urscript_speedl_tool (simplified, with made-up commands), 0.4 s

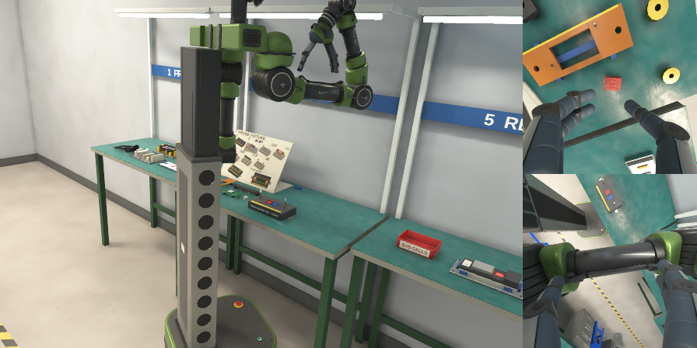R 210 67 1439, 0 100 0, 91 0 42, 126, tips 0 -75 146, 12 74 147, -12 74 147. L -262 703 2078, 0 100 0, -94 0 -34, 40, tips 0 29 145, 12 -28 146, -12 -28 146. Base. Camera 1572, 2 32 95, 100 -6 0

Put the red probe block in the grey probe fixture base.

right: speedl(in_tool([0.000, 0.001, 0.000, 0.00, 0.00, 0.00]), a=5)
right: rq_move(0)
right: set_thumb([0.000, 0.000, 0.000])
right: set_index([0.000, 0.000, 0.000])
right: set_middle([0.000, 0.000, 0.000])
left: speedl(in_tool([0.013, 0.008, 0.011, 0.00, 0.00, -0.01]), a=5)
left: rq_move(173)
left: set_thumb([0.000, 0.000, 0.000])
left: set_index([0.000, 0.000, 0.000])
left: set_middle([0.000, 0.000, 0.000])
set_base([0.000, 0.000, 0.000])
